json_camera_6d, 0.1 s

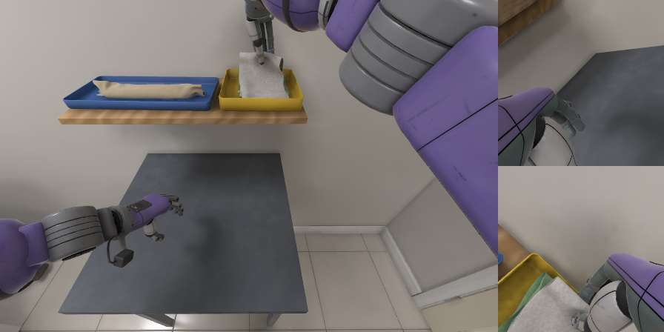R 31 -278 498, 20 67 71, -1 -73 69, 0, tips 15 43 122, 21 56 125, 4 57 124, -13 52 122. L -213 155 516, 6 61 79, -42 73 -54, 59, tips 15 -10 124, 21 -84 126, 4 -84 125, -13 -85 121. Base. Head 0 45. Camera 561, 0 -71 -70
{"right": {"position": [0.031, -0.278, 0.498], "rotation": [-0.981, 0.139, 0.138, -0.006, -0.727, 0.686], "gripper": 0.000, "thumb": [0.015, 0.043, 0.122], "index": [0.021, 0.056, 0.125], "middle": [0.004, 0.057, 0.124], "ring": [-0.013, 0.052, 0.122]}, "left": {"position": [-0.213, 0.155, 0.516], "rotation": [0.906, 0.297, -0.301, -0.418, 0.732, -0.537], "gripper": 0.059, "thumb": [0.015, -0.010, 0.124], "index": [0.021, -0.084, 0.126], "middle": [0.004, -0.084, 0.125], "ring": [-0.013, -0.085, 0.121]}, "base": [0.000, 0.000, 0.000], "head": [-0.001, 0.780]}

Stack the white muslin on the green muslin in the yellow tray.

{"right": {"position": [0.032, -0.276, 0.509], "rotation": [-0.982, 0.133, 0.133, -0.005, -0.728, 0.686], "gripper": 0.000, "thumb": [0.017, 0.058, 0.115], "index": [0.020, 0.045, 0.120], "middle": [0.004, 0.052, 0.122], "ring": [-0.013, 0.052, 0.122]}, "left": {"position": [-0.214, 0.155, 0.515], "rotation": [0.906, 0.297, -0.301, -0.418, 0.732, -0.537], "gripper": 0.060, "thumb": [0.015, -0.010, 0.124], "index": [0.021, -0.084, 0.126], "middle": [0.004, -0.085, 0.125], "ring": [-0.013, -0.085, 0.121]}, "base": [0.000, 0.000, 0.000], "head": [-0.001, 0.779]}
